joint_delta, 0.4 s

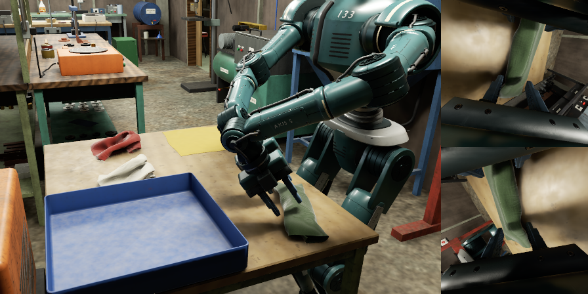R joints 64 -20 -83 36 97 -90 -17, 365 172 54, -55 18 -81, 77 -27 -58, 47. L joints 81 37 -110 77 101 -96 -71, 405 275 55, -54 20 -82, -77 28 58, 47. Torso joints 434. Base. Camera 873 958 518, -37 -85 -37, -92 40 2

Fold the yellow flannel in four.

R551532472576508512551500 L532521523535490513511500 B500500500
